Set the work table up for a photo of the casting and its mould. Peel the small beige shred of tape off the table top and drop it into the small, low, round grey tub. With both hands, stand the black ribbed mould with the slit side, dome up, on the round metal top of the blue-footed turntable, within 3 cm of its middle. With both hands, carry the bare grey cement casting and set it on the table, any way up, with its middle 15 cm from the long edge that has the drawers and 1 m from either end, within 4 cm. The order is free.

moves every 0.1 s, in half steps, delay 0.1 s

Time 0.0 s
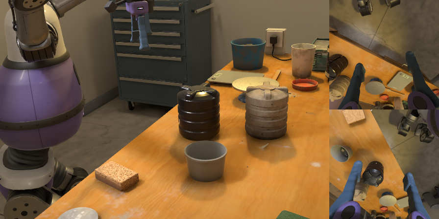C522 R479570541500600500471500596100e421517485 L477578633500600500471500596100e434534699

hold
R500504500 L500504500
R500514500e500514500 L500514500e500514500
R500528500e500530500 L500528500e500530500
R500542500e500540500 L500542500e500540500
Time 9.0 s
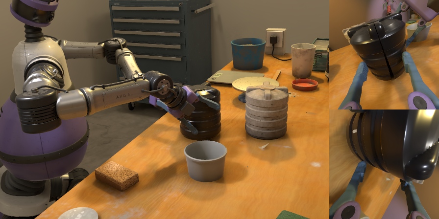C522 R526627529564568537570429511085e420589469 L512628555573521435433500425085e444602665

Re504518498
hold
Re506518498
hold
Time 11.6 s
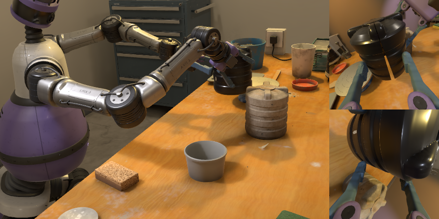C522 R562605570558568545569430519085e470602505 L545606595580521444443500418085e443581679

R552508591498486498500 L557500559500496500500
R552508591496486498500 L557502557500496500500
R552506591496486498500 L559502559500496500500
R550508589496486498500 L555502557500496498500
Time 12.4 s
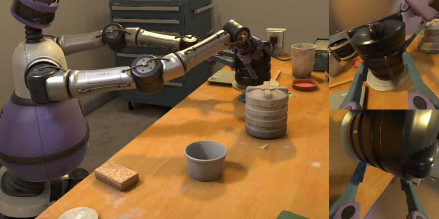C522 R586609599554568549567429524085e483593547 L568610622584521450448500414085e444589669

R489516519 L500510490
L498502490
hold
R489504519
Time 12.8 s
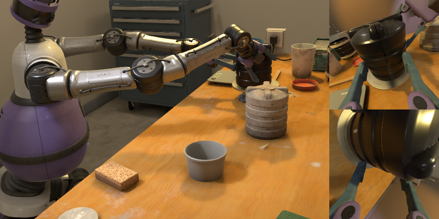C522 R587612599555568550567429523086e483595548 L569612623584520450449500414085e444593668

hold
hold
R491502518496490500515 L496502492500500502514
R493500514 L494502496
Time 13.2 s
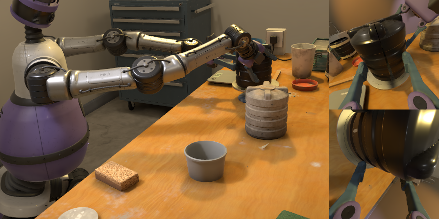C522 R587612599555568549567429523086e483595548 L569612623584520450449500414085e444593668

R498498506 L490504502
R502498496 L484502507
R507498488 L477498517
R507494482498498498497 L471498517500502500496
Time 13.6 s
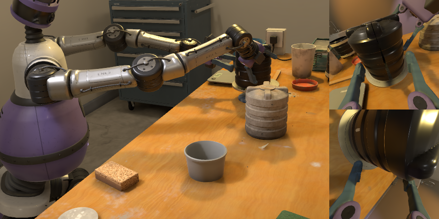C522 R587612600553568551566430527100e483593551 L567613623584521450449500414099e444589674

R499476474 L470502507
R492456466500500500492 L468506494500502500489
R486436453498502500500 L461512488500504500500
R483422445498502498496 L453514488500506500491
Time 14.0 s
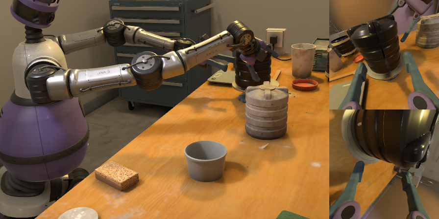C522 R587607595553568551565429528092e483591548 L560613625584521449448500414088e443587687

R483422435 L445514485500506500500
R484428427498502500500 L441514483500506500492
R484442419 L441518483500506500500
R486456409498502500497 L441516479500506500492
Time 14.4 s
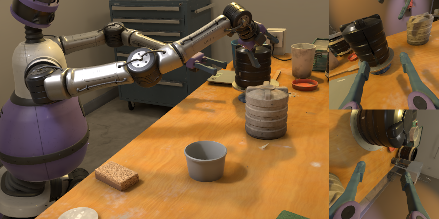C522 R583591581554569549565429528088e481585538 L548616622582521446445500416071e440591700

R489474401498502500500 L445518471500506500500
R491486399496502498500 L452520466500508500494
R493496398496502498500e485498447 L462522458500508500500
R493502396496504500500e482496451 L470522449500508500500
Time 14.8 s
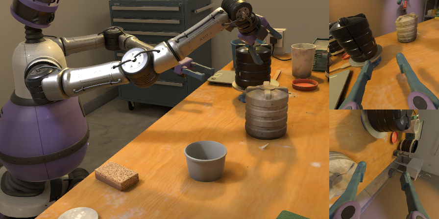C522 R580584559555569546565429528085e479583528 L536620616579521442441500419057e438597706

R495514398e482504455 L485522441498508500500
R497528402498502498500e486514455 L495520440498506500500
R498546408498502498500 L505520440500506500500
R500560418498502500500 L511516438500506500497
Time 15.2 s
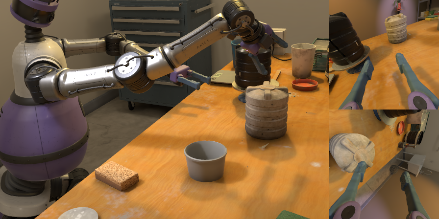C522 R578587537557569544565429528085e475584517 L532625604576520438437500422057e440603700

R501570428498502500500 L515516439500504500500
R503580436498502500500 L515518443500504500500
R505584442498502500500 L513514447500506500500
R505582446 L512510455
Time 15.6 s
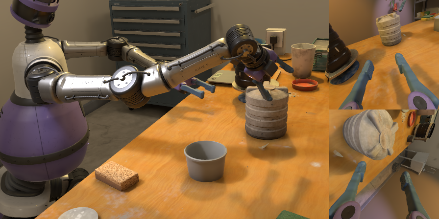C522 R578602520558570542565429528085e472592509 L534629590573520435434500425054e443605687

R502564456 L510508466500502500500
R502544468 L505506476
R501522486498500500500
L500502498
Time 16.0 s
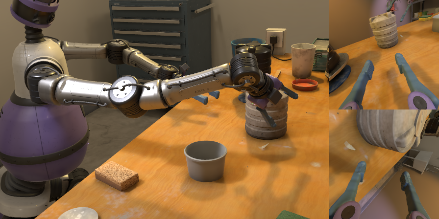C522 R579616510558570542565429528085e472597507 L536631582572520433432500427054e444606678

R500500500
hold
R502502502
R507518520
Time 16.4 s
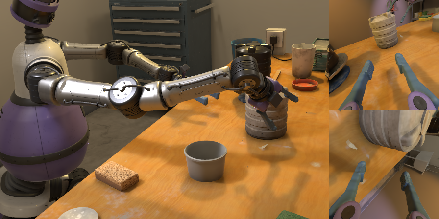C522 R579618510558570541565429529085e471598507 L536631582572520434432500427054e444606678

R514536539
R518550551
R517550557
R505536554
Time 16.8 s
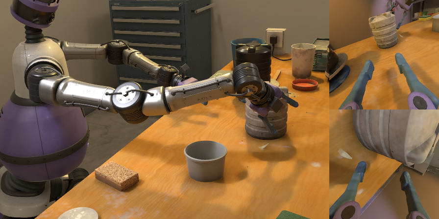C522 R582626519558570541565430529085e472602509 L536631582572520434432500427054e444606678

R492518548e487522479
R478506541502496502500
R470504547502490504500
R469504561500486506500
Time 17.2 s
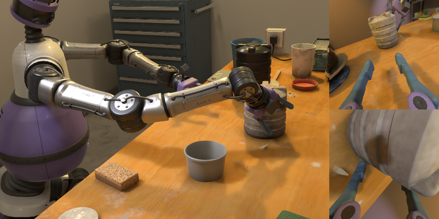C522 R580630527557570542566430528085e470607506 L536631582572520434432500427054e444606678

R469504559498484506500
R471502559498478506500
R469502557500476506500
R471506563500472506500
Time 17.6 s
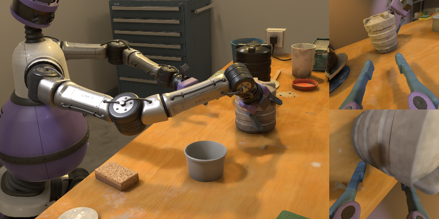C522 R575630537549572548565432534086e469609505 L536631582572520434432500427054e444606678

R471506561496468508500
R471508565496464508500
R469510565496462508500
R471512561494462508500
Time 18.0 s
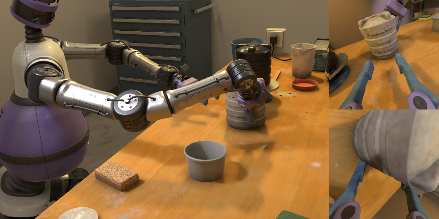C522 R570630547536573558561435545086e472608509 L536631582572520434432500426054e444606678

R475506555494466508500
R480506539494476506500
hold
hold
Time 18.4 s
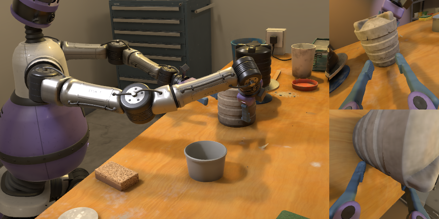C522 R567630555523575562556438555086e476606517 L537631582572520434432500426054e444606678

hold
hold
Le500486500
hold
Le502476494
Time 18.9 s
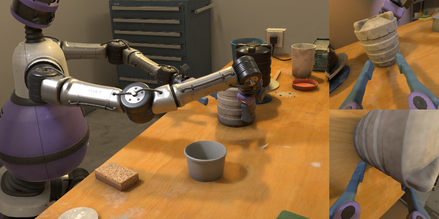C522 R567630555523576561555438556086e476606517 L537631582572520434432500426054e445605678

hold
Le500482496
Le502478492
hold
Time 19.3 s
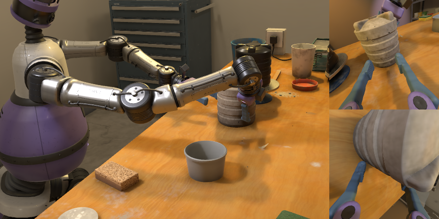C522 R567630555523576561555438556086e476606517 L536631582572520434432500427054e445601677

Le498480496
L508498496
L525498485
R496504508 L535500476
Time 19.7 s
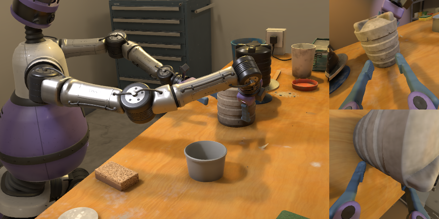C522 R567630555523576561555438556086e476606517 L537631582572520434432500427054e445598675

R494504510 L533498476
R493504516 L527496477500502500500
R491504522 L521496481
R489502525 L517502483500500500500e492530462
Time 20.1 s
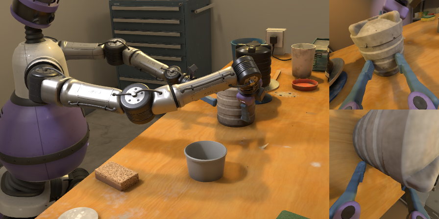C522 R567630555523576561556438556086e476606517 L544630577572521433432500427054e444603664

L517502485
hold
L515504485
hold
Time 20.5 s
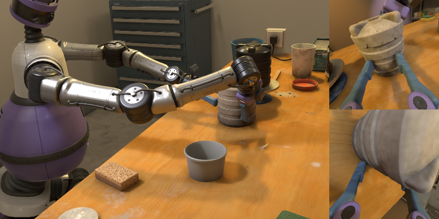C522 R567630555523576561558439553086e476606517 L545630577571521433431500427055e444605663

hold
R489486525 L511486485
R485468525 L507468486
R475448523e497484484 L495444484
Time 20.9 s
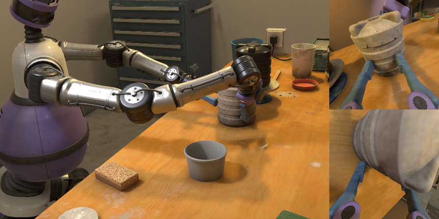C522 R567630556523576561559439553086e476606517 L545630577571522433431500427055e444603663

R461432520e489484471 L481422483
R443434523e478496457 L461422486
R429452527 L448440489
R423472524 L442458489
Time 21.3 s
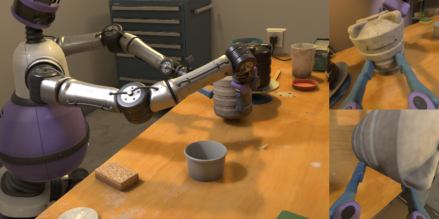C522 R561620556523576560557439556086e474604511 L539621577572523434432500427055e443585665

R419480524 L440466489e485446513
R417488522 L438476489e491468524
R419498522 L440486489e497486526
R427510522 L448496489e501500524
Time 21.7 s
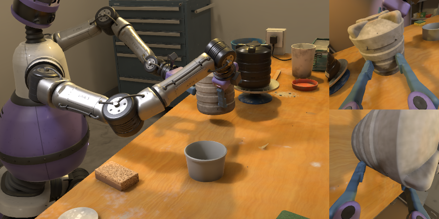C522 R547617557523577560556439556086e465607498 L524619577572523434433499426055e439569669

R437518521 L460504490e505514520
R455522520 L477510487e507522514
R469524521 L491512488
R479524519 L501510488e512534505
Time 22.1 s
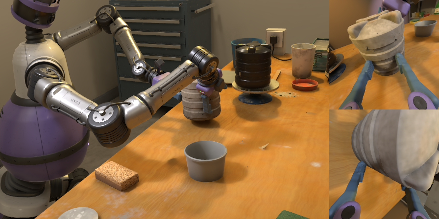C522 R536623557523577560556439556086e457610490 L513624578572523434433500426055e440570674

R485520519 L507508486e514544509
R487518519 L509504486
R487514521 L509502488
R485514521
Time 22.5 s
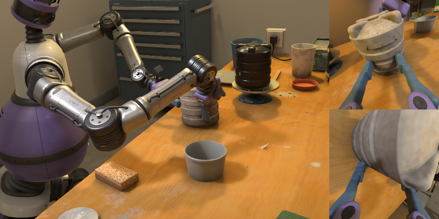C522 R535628557523576560556439556086e455611488 L513630578572522434433500426055e442577676

L508502490
hold
hold
R489512519498490498514 L502504496500502500515
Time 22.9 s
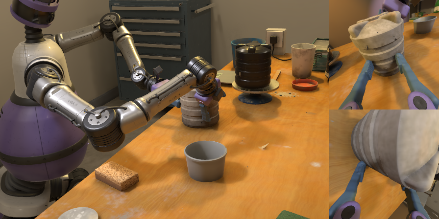C522 R535629557523576561557438555086e454611488 L513630577572521434433500426055e442578676

R493514516 L498504500
R500512510 L490506508
R508504500 L483502515
R510496490 L475498523
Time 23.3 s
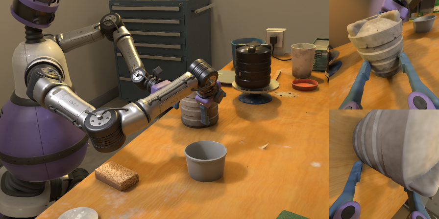C522 R535631558521576562556439556100e455612489 L512631578572521434432500427070e442579677

R515496483496498496492 L473498525
R521494473490490492500 L466498532
R526488461483480485481 L458492538500500500520
R530486453475472479500 L452472544
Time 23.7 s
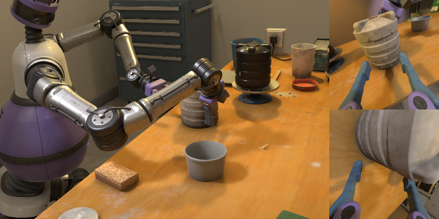C522 R538630554521577560551439561099e457612490 L506631584572521434432500427070e441576684

R533486448471464475493 L450454548500500500530
R530486455469460474500 L456452540
R526488465467460478496 L471466527
R521492473467458478500 L485482511
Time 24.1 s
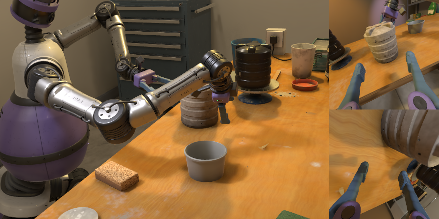C522 R545627544521585549521447582075e462609495 L495622593572521434432500427100e435567694

R519492477467458478495
R517492477467458480500
R517494479469456484496
R517494479469456486500e515476519
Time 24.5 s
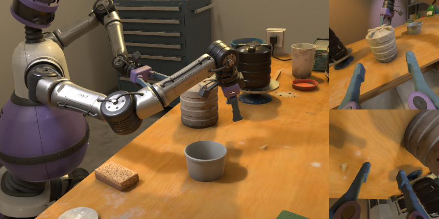C522 R549625538521592533486469594066e466605499 L493620595572521434432500427100e434565696

R519494479469456486495 L500500500
R517496479469454488500
R517498479468454490496
R517498479466454492500
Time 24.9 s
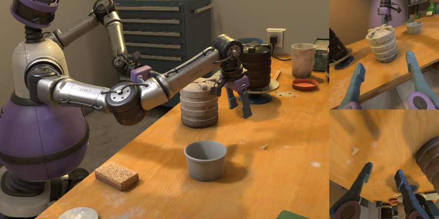C522 R553624533521596518451494587057e470600504 L493620595572521434432500427100e434565696

R517498479468454496495
R517500479468452498500
R517502479468452500496
R519504479468454502500
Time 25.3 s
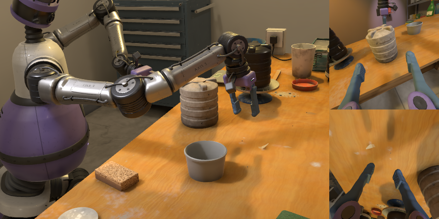C522 R557624528520598502424515563048e473597509 L493620595572521434432500427100e434565696

R519506479468454502495
R517506479470452505500
R515506479470454509496 L500500500
R517508479469454511500
